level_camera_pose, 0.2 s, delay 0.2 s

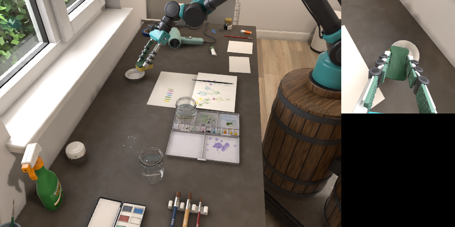R -137 681 1155, -55 74 -39, -58 0 81, 34. Camera 764, -2 66 76, 100 2 0
R466670539445574461442500581034

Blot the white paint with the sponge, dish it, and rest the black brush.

R461671538445574461442500582033
